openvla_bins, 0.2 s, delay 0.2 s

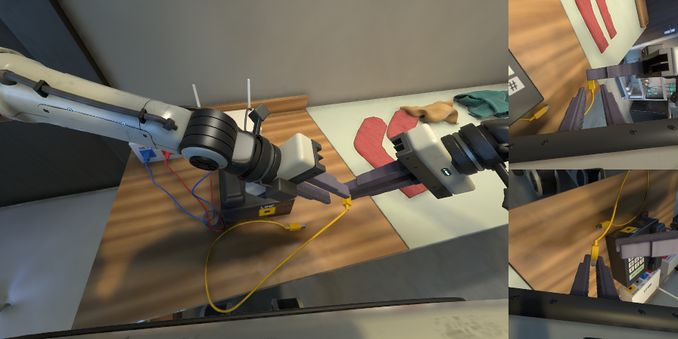R 206 48 383, -55 41 73, -79 -55 -29, 12. L 156 48 344, 82 33 47, 58 -40 -71, 29. Base. Head -4 50. Camera 424, 0 -64 -77

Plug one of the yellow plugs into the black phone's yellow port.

128 128 128 128 128 128 0 128 128 128 128 128 128 58 128 128 128 128 128
